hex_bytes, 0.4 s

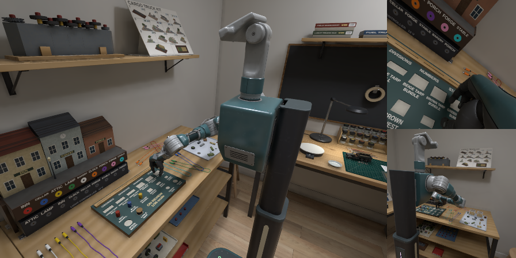R -177 614 816, -1 100 0, -81 -1 58, 17, tips 15 24 125, 15 69 126, 7 43 74, -10 40 66, -21 39 60. Base. Camera 680, 1 40 91, 100 -2 0

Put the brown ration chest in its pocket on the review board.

34691F79880481187DD22800800800800800800800800800800800800800800800800800800
